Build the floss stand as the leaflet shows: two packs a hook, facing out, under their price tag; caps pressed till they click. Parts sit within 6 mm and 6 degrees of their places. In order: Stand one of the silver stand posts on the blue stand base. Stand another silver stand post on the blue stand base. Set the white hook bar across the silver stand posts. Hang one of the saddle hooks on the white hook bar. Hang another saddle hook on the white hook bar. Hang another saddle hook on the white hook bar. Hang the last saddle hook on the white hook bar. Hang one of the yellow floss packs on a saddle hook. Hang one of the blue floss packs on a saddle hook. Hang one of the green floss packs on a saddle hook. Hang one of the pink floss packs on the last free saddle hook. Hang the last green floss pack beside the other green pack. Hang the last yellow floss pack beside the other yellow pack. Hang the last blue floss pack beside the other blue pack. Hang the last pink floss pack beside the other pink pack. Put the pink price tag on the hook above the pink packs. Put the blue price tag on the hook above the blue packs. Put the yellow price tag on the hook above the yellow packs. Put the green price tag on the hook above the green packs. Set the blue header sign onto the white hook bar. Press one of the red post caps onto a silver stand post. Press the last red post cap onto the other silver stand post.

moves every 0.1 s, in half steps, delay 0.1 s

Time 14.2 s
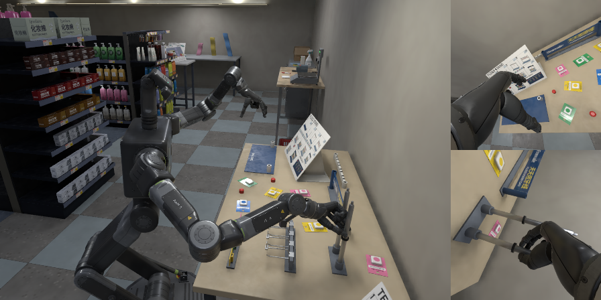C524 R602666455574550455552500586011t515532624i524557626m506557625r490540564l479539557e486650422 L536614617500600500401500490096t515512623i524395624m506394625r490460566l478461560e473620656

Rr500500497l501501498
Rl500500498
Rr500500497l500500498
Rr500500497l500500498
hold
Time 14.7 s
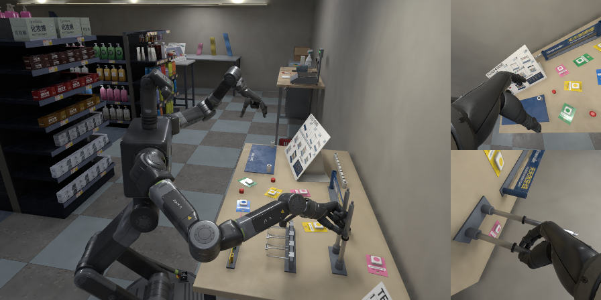C524 R602666455574550455552500586010t515532624i524557626m507558625r490540560l479539554e486650422 L536614617500600500401500490096t515512623i524395624m506394625r490460566l478461560e473620656

R498486499r500501497l500501498 L504504483505506497500t500495501i500509501m500506500e500494500
R498468499 L514516452510518490500t500489501i500514501m500511500e503490497
R498450499 L523530421517528486500t500489501i500514500m500512500
R497442500 L531540396524538481500t500487500i500511500m500512500
R497426500r499501499l500501499 L535548381526544477500t500488500i500512500m500512500
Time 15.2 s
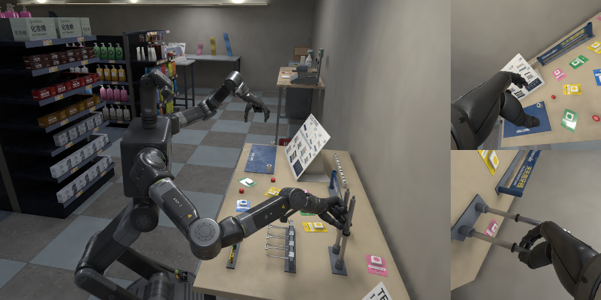C524 R602659455574550455552500586010t515532624i524557626m507558625r490541557l479540552e487648422 L540619606508599508400507504079t515501624i524410625m506405625r490460566l478461560e474619655

R499402502 L538548378527544476500t500487500i500513500m500512500
R499380502 L536546380527544476500t500487500i500512500m500512500
R497372503r500502499 L535548381527544476500t500488500i500506500m500512500
R496370502 L535548384526544477500t500490500i500505500m500510500
R497368503 L537550385526546477500t500498500i500504500m500505500
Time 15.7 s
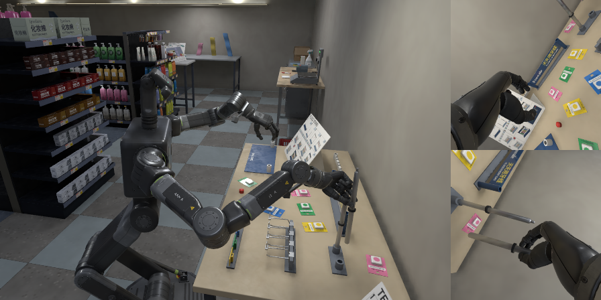C524 R602633455574550455552500586010t515532624i524557626m507558625r490542556l478541551e491638423 L551631576533591525413520545043t515482624i524425625m506424625r490460566l478461560e486625643

R499368502 L537548385527546476500t500498500m500503500
R497370503 L537550385526546475500t500498500m500502500
R496370502498500499500 L537548388526544475500t501487498i499506499m500507498r500499498l501500498
R496370502 L536548393525542476500t500499500i500501500m501501500r500499500l501500500
R496382505 L532542404522538479500t500501500i500499500
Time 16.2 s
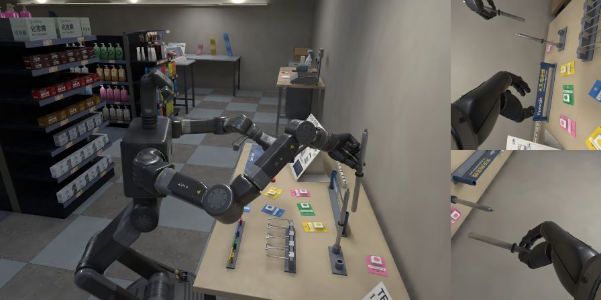C524 R603601455574550455552500586010t515532624i524557626m507558625r490543556l478541551e499623430 L563643546561575527442519579027t516474624i523431625m506431624r490460565l479461559e496632627

R496406505 L524530429515530484500m500497501r500500501l500500501
R496436505 L516518459510518490500
R497468503 L505508484504508495500
hold
hold
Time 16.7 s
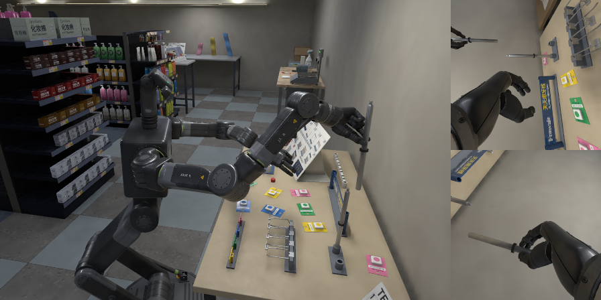C524 R602584455574550455552500586010t515532624i524557626m507558625r490543556l478541551e503610438 L568649533572566522459514590034t515478624i524429625m506429625r490460566l479461560e500635617

R496496502
R496496502
hold
R496496505 L497496503
R495496506 L496494505
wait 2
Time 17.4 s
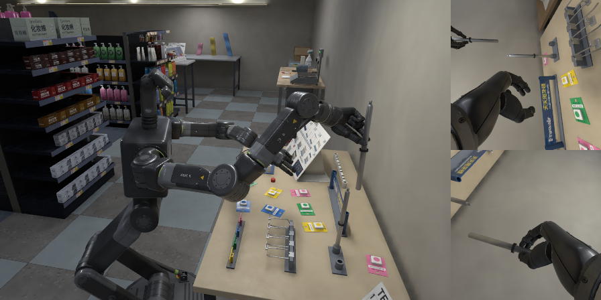C524 R602584455574550455552500586010t515532624i524557626m507558625r490543556l478541551e503610437 L568649533572566522459515590034t515478624i524429625m506429625r490460566l479461560e500635617

hold
B503501496
B512504484
B525509467
B537513451
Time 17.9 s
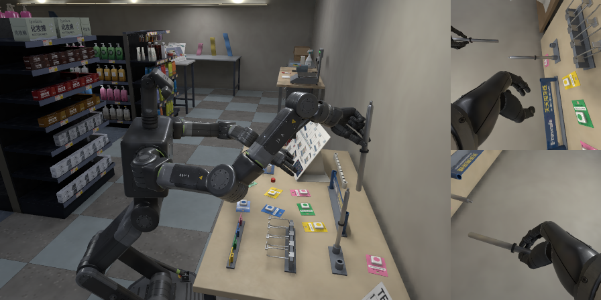C524 R601583451573549453554499584010t515532624i524557626m507558625r490543556l478541551e503610437 L569648530573566520462515591034t515478624i524429625m506429625r490460566l479461560e503635617

R511502506 B545516440
B548516436
B545515440
B538513450
B526509465
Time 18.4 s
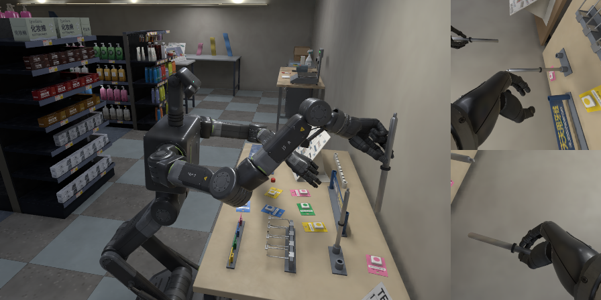C524 R605584424561550438571500570010t515532624i524557626m507558625r490543556l478541551e503610431 L590649508575567504482515597034t515478624i524429625m506429625r490460566l479461560e540635607

Rt502516495i499492497m499492496 B512504483
hold
hold
hold
hold
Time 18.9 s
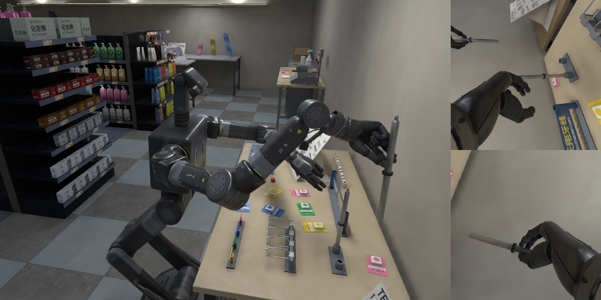C524 R601583418559549436574499567010t515532624i525557626m506557625r490543556l478541551e502610428 L591648502575566500487515598034t515478624i524429625m506429625r490460566l479461560e551635603

hold
hold
hold
hold
hold
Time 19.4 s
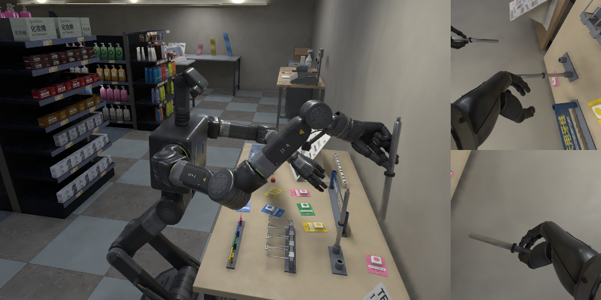C524 R603584418558550436574500567010t515532624i525557626m506557625r490543556l478541551e503610429 L592649502575566500486515598034t515478624i524429625m506429625r490460566l479461560e551635603

hold
L503512471504512493500
L507526438510522485500
L508540408516532477500
L508542398516536474500
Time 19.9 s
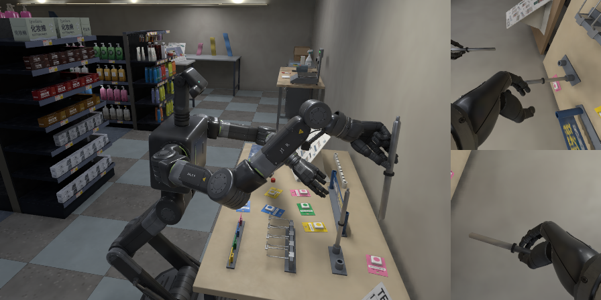C524 R603584418558550436574500567010t515532624i525557626m506557625r490543556l478541551e503610429 L593652494579561496497511599034t515478624i524429625m506429625r490460566l479461560e551635599

L507536410513534477500
L504524439508526484500
L501510470503514490500
hold
hold
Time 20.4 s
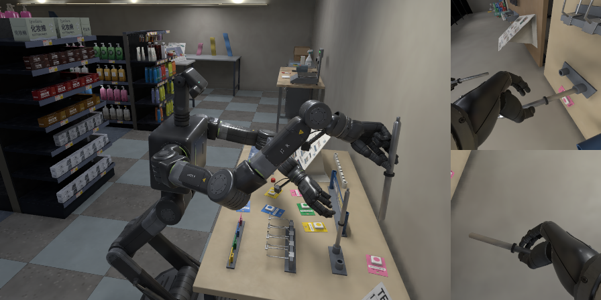C524 R603584418558550436574500567010t515532624i525557626m506557625r490543556l478541551e503610429 L595659476585550483519500598034t515478624i524429625m506429625r490460566l479461560e550636585

L499498504500500500500
hold
L508504499
L524514496
L535522495502500501500
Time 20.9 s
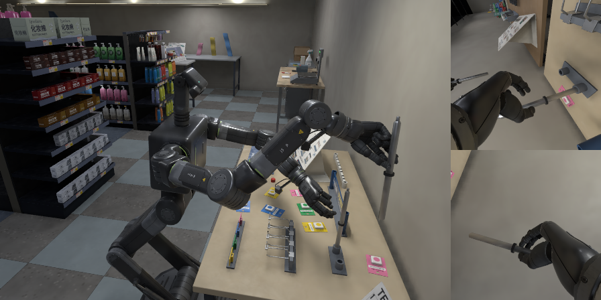C524 R603584418558550436574500567010t515532624i525557626m506557625r490543556l478541551e503610429 L596660476585550483519500598034t515478624i524429625m506429625r490460566l479461560e549636585

L535520495
L532516495
L529516496
L523512498
hold
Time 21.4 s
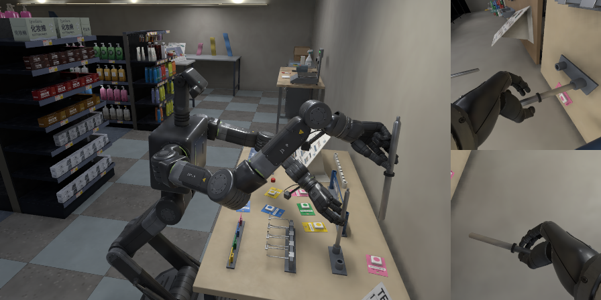C524 R603584418558550436574500567010t515532624i525557626m506557625r490543556l478541551e503610429 L605666474585551484519500598034t515478624i524429625m506429625r490460566l479461560e549637581

hold
hold
Lt500495500i500505500m500505500
hold
Lm500505500
Lt500496500i500505500m500505500
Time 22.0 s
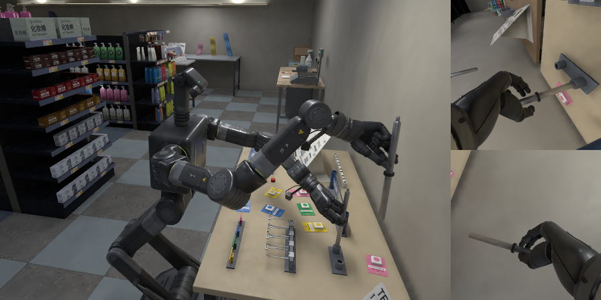C524 R603584418558550436574500567010t515532624i525557626m506557625r490543556l478541551e503610429 L606666474585550484519500598027t515474624i524432625m506433625r490460566l479461560e548637580

Lt500497500i500505500m500505500
Lt500497500i500505500m500505500
Lt500496500i500505500m500505500
Li500505500m500505500
Lt500496500i500505500m500505500
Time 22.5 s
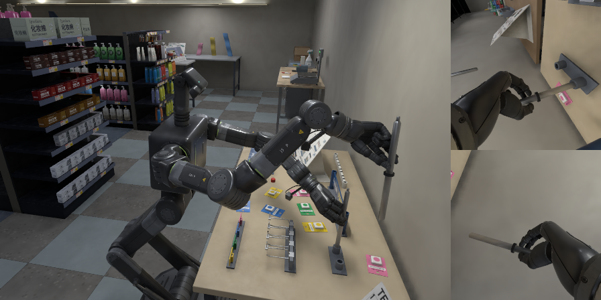C524 R603584418558550436574500567010t515532624i525557626m506557625r490543556l478541551e503610429 L606666474585550484519500598015t515470624i524439625m506440625r490460566l479461560e548637580

Lt500501500i500500499m500505500
Lt500496499i500502499m500501499
Lt501489497i499504499m500503498r500500498l500500498
Lt501484495i499507498m500504497r500500497l501500497
Lt501489496i499506498
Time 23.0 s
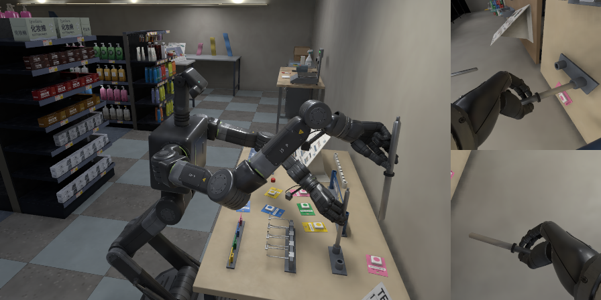C524 R603584418558550436574500567010t515532624i525557626m506557625r490543556l478541551e503610429 L606666474585550484519500598012t515469624i524441625m506443626r490460566l479461559e548637580

Lt500489497i499507497m500506497r500500497l501499497
Li498507498r500500497
Ll500500498
Lt501489497m499505498r500500497l500500498
hold
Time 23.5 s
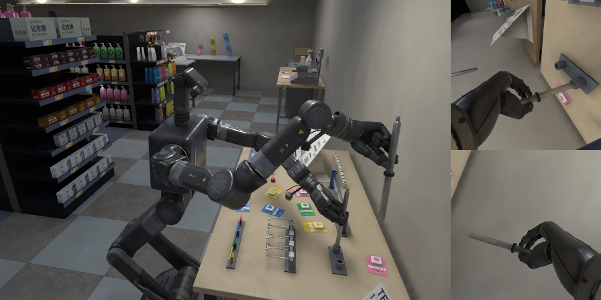C524 R603584418558550436574500567010t515532624i525557626m506557625r490543556l478541551e503610429 L606666474585550484519500598010t515468624i524442625m507443625r490460561l479460555e548637580

L497494503r500499497l500499498
L499476502e503478497
L499456502r500499498l500499498
L499438502t501488497r500499498l500499498
L494434508t501487496i499507497
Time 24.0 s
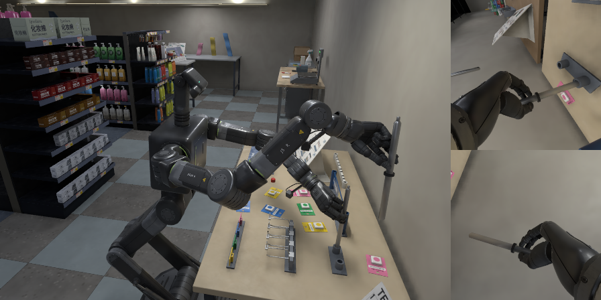C524 R603584418558550436574500567010t515532624i525557626m506557625r490543556l478541551e503610429 L606662474585550484519500598010t515468624i523442626m506443625r490459558l478459553e549633580

L482430532498494499500t501486496i499508497m500506497r500499499
L466436560500484500500t501485495i499509497m500507497r499499499
L452460590499476502500
L443484608499470502500
L439502616499468502500r500499500e503512575
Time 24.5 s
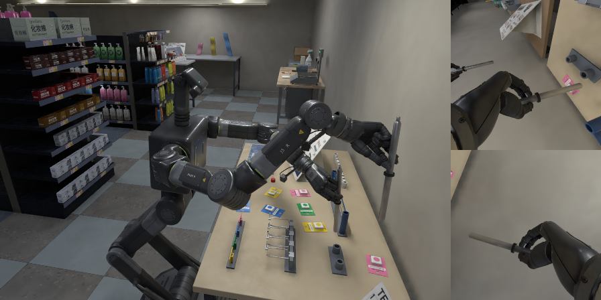C524 R603584418558550436574500567010t515532624i525557626m506557625r490543556l478541551e503610429 L601647484586550491510500599009t515467624i524442626m506443625r490458556l478458551e551627590

L440502611499468502500
L451500592500474500500
L464500566502480501500
L481500536502488501500
hold
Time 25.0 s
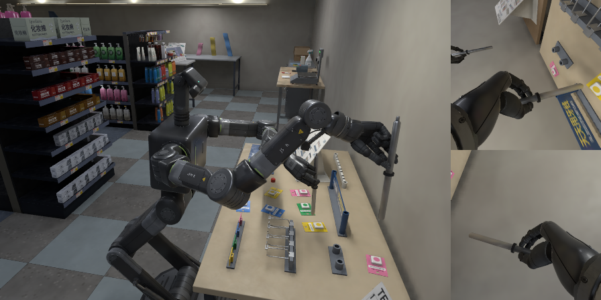C524 R603584418558550436574500567010t515532624i525557626m506557625r490543556l478541551e503610429 L588648509585551510487501599009t515467624i524442626m506443625r490457556l478458551e551630606

L497500503
hold
hold
B500502503
B501506514
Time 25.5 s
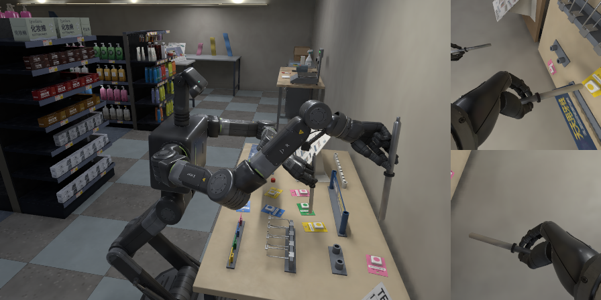C524 R603584418558550436574500567010t515532624i525557626m506557625r490543556l478541551e503610429 L587648511585551513485500599009t515467624i524442626m506443625r490457556l478458551e551630606

Li498510497 B501512528
Rt503516495i498493498 B501519543
B501526555
B501530565
B500532572
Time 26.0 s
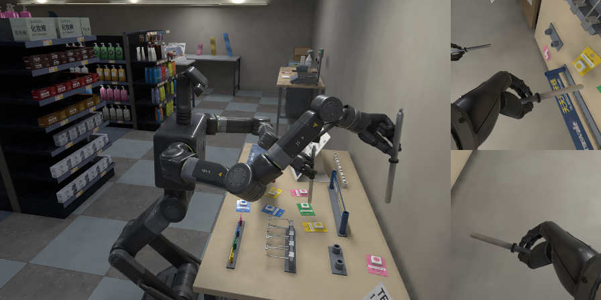C524 R619584443566550443566500576010t516532624i524557626m506557625r490543556l478541551e518610443 L592648534583551523474500596009t515467624i524442626m506443625r490457556l478458551e545630625

B500533574
B501533574
B501532571
B501529564
B501525555
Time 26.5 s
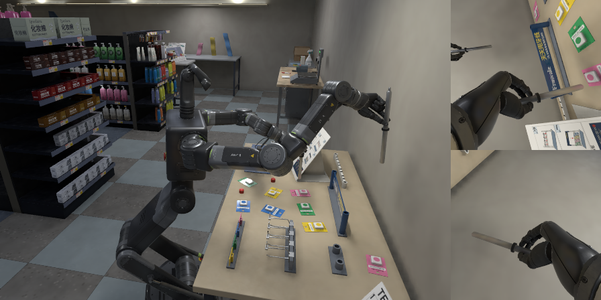C524 R642584508578550462543500590010t517532624i524558626m506557625r490543556l478541551e545610480 L592648588574551543449501586009t515467624i524442626m506443625r490457556l478458551e523630663

Rt500516495m499493497 B501518542
B500512527
B500506512
hold
hold
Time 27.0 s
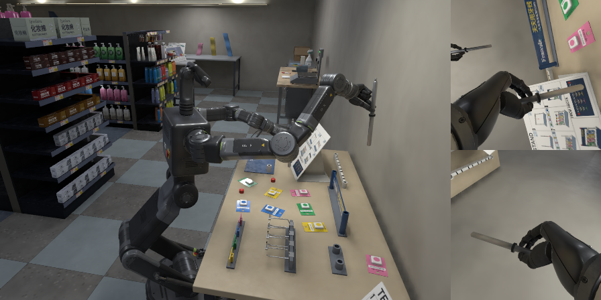C524 R647583543583550473531500595010t516533624i524558626m505558625r490543556l478541551e554610502 L587648616568551553438501578009t515467624i524442626m506443625r490457556l478458551e508630680

Lt502486496i498510496m500506497
hold
hold
hold
hold
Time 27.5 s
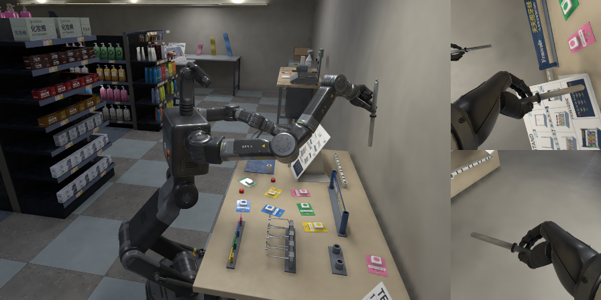C524 R647584542583550473531500595010t516533624i524558626m505558625r490543556l478541551e554610502 L587648615567551553438500579009t515468624i524443626m507444625r490457556l478458551e509630680

hold
L491498536500486500500
L482500576500470500500
L475502609497458500500
L472502622497452500500e471502536
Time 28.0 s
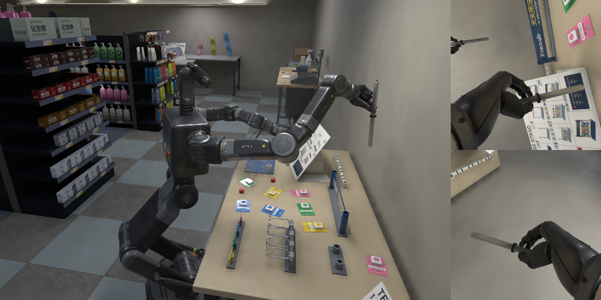C524 R647584542583550473531500595010t516533624i524558626m505558625r490543556l478541551e554610502 L585649622562551559431500572009t515468624i524443625m507444625r490457556l478458551e507631682

L472502632497446500500e470498537
L472502632499444502500e472498531
Rt500515495i498491497 L473502631499446502500t503485496i497510496e472502528
L477500636499448502500e469496532
L484502637498450499500
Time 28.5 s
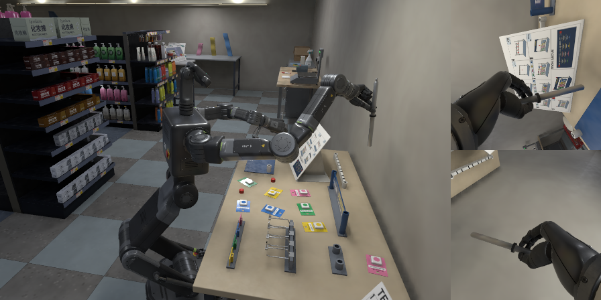C524 R647584542583550473531500595010t516533624i524558626m505558625r490543556l478541551e554610502 L578650655530554579406501535009t515468624i524443625m507444625r490457556l478458551e499631691

L491502637498454499500
L503500639498458499500
R496496502 L510502640498462499500e479496516
L519502637498466496500e487494510
L526500635498470496500e493494505
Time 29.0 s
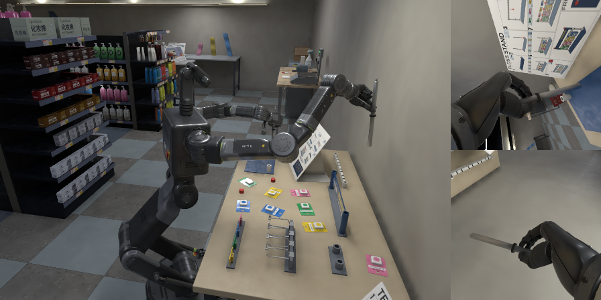C524 R647584542583550473531500595010t515533624i524557626m505558625r490543556l478541551e554610502 L576651691497555583400502496010t516468625i523443626m507444625r490457556l478458551e491631698

L532500635498472496500e505496497
L533498630499474494500e517496488
L528498605499480494500t502485495m499505498e520494485
L519496578501486496500
L511496540
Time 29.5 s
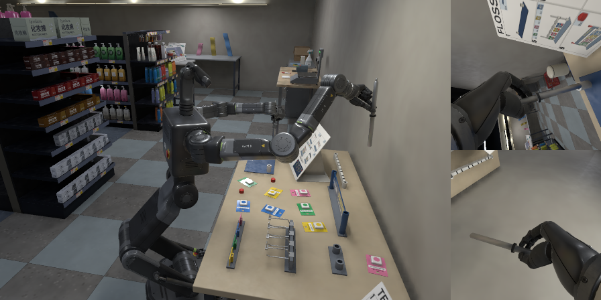C524 R647584542583550473531500595010t515533624i524557626m505558625r490543556l478541551e554610502 L582652723479557579404504471010t516468625i523443626m506444625r490457556l478458551e493630697

L504496514501498498500
hold
hold
hold
hold
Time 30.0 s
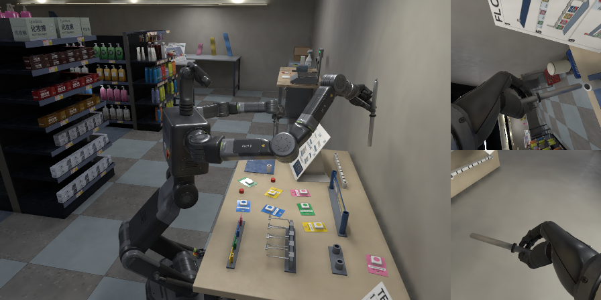C524 R647584542583550473531500595010t515533624i524557626m505558625r490543556l478541551e554610502 L584652728476557579405505468009t516468624i523442626m506444625r490457556l478458551e494629696

hold
Rt499515495 L498498496
hold
hold
hold
L494504501496500502500
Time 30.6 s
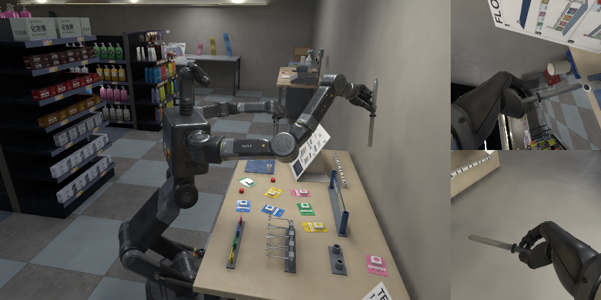C524 R647584542583550473531500595010t514533624i524557626m505558625r490543556l478541551e554610502 L584652728477557579405505468009t516468624i523442626m506444625r490457556l478458551e494629695

L492512501493500505500
L492510501495500506500
L494502501
hold
hold
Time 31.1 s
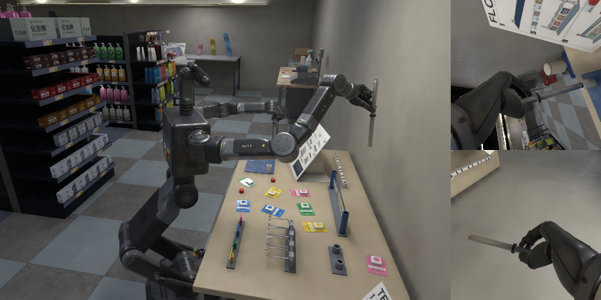C524 R647584542583550473531500595010t514533624i524557626m505558625r490543556l478541551e554610502 L583654728475559577405501468009t516468624i523442626m506444625r490457556l478458551e494630696

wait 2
L497496500
L496496502
Lt501485495m500504498
Rt501515495
hold
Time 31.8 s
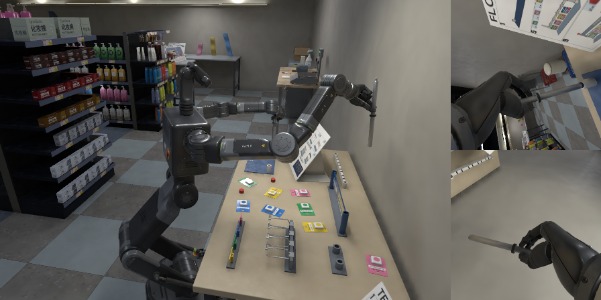C524 R647584542583550473531500595010t514533624i524557626m505558625r490543556l478541551e554610502 L583654728475559577405501468009t515467624i523442626m506444625r490457556l478458551e494630696

hold
L502498504
L502498510
L501498508
hold
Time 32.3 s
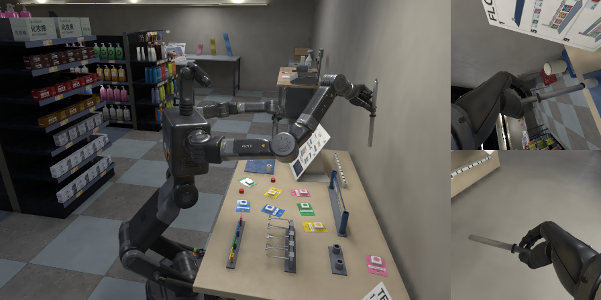C524 R647584542583550473531500595010t514532624i524557626m505558625r490543556l478541551e554610502 L583654730475558577405501468009t515467624i523442626m506443625r490457556l478458551e495630695

hold
L497498497
L497498495504500498500
L495500491505500497500
L494502492505500497500
L494502495504500498500
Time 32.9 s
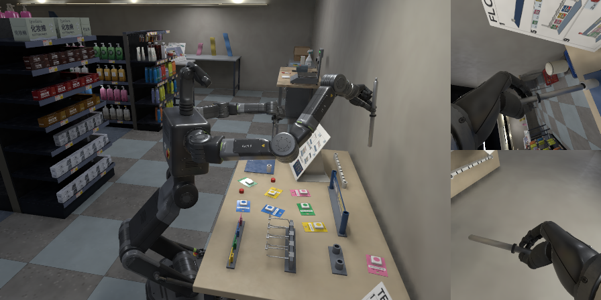C524 R647584542583550473531500595010t514532624i524557626m505558625r490543556l478541551e554610502 L583655729476557578405503468009t515467624i523442626m506443625r490457556l478458551e494630696

L497502497
L498502499
Rt502515495 L498506499
L497510497t503486496
L497496500
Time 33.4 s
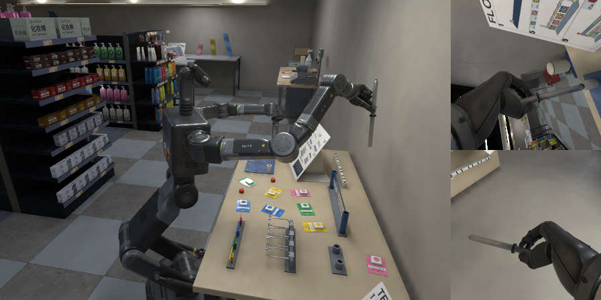C524 R647584542583550473531500595010t515532624i524557626m505558625r490543556l478541551e554610502 L583656728476556579405504468009t514467624i523443625m506443625r490457556l478458551e494631696

hold
hold
L497498500
hold
hold
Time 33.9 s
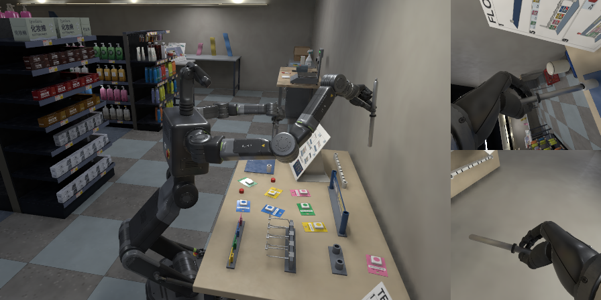C524 R647584542583550473531500595010t515532624i524557626m505558625r490543556l478541551e554610502 L583655728476556579405504468010t515468624i523443625m506443625r490457556l478458551e494631696

L496492499
L497486500
L497486500
hold
hold
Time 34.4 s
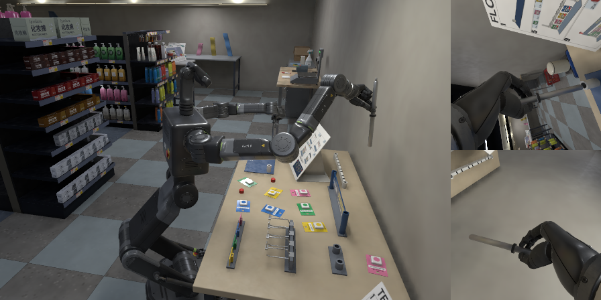C524 R647584542583550473531500595010t515532624i524557626m505558625r490543556l478541551e554610502 L583654728476556579405504468010t515468624i523443625m506443625r490457556l478458551e494630696

hold
L499498494
L500500490
hold
L498500496
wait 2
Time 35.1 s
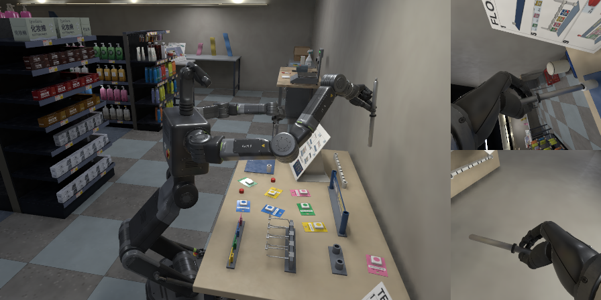C524 R647584542583550473531500595010t515532624i524557626m505558625r490543556l478541551e554610502 L583654727476556579405504468010t515468624i523443625m506443625r490457556l478458551e494631695

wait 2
L497500500t504485496
L499504502
L499506502
L497506500
L497508500
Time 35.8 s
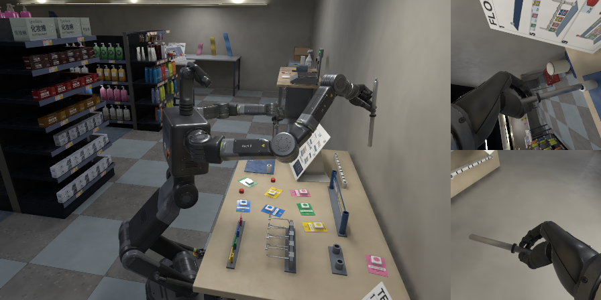C524 R647584542583550473531500595010t515532624i524557626m505558625r490543556l478541551e554610502 L583655727476556579405504468010t515467625i523442625m506443625r490457556l478458551e494631695

L497498500
hold
hold
L497498500
hold
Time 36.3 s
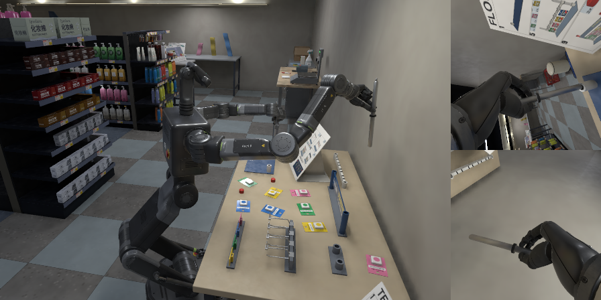C524 R647584542583550473531500595010t515532624i524557626m505558625r490543556l478541551e554610502 L583655727476556579405504468009t515468625i523442625m506443625r490457556l478458551e495631695

hold
hold
L497492500
L497488500
L497488500
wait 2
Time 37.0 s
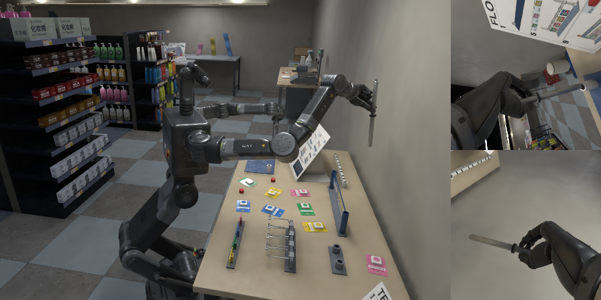C524 R647584542583550473531500595010t515532624i524557626m505558625r490543556l478541551e554610502 L583654727476556579405504468010t516468625i523442625m506443625r490457556l478458551e494631695

hold
L496494502496500499500
L493494505492500501500
L493496505492500501500
L496500502
hold
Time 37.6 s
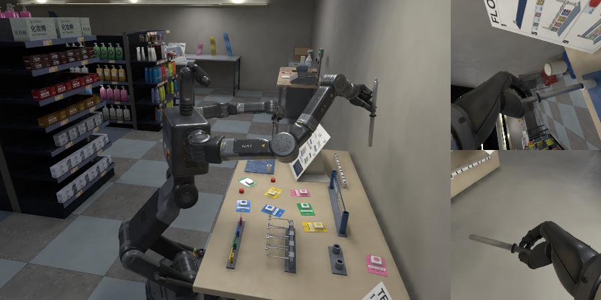C524 R647584542583550473531500595010t515532624i524557626m505558625r490543556l478541551e554610502 L583654728476559577405502468010t516468625i523442625m506443625r490457556l478458551e494630696

L497498500
Ri498491497m500492496
hold
hold
L497498500
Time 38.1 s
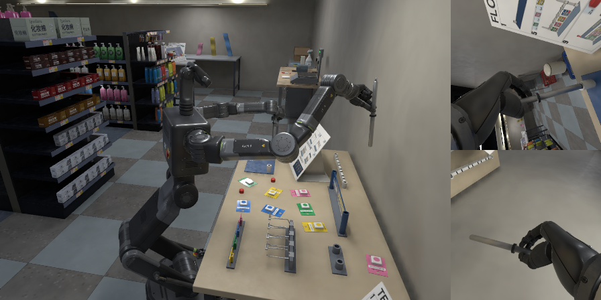C524 R647584542583550473531500595010t515532624i524557626m505558625r490543556l478541551e554610502 L583654728476560577405502468010t516468625i523442625m506443625r490457556l478458551e494630696

L496502499
L496504499
L497504497t502486495m500504499
L497506500
L497508500
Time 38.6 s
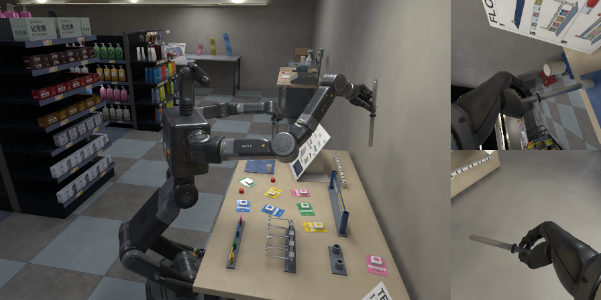C524 R647584542583550473531500595010t515532624i524557626m505558625r490543556l478541551e554610502 L582655728476559577405502468009t515468624i523442625m506444626r490457556l478458551e494631696

L497498500
L497496500
hold
hold
hold
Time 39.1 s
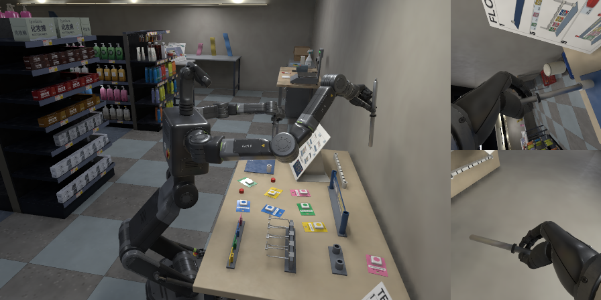C524 R647584542583550473531500595010t515532624i524557626m505558625r490543556l478541551e554610502 L583655728476560577405502468009t515468624i523443625m506444626r490457556l478458551e494631696

hold
hold
L497492500
L497486500
hold
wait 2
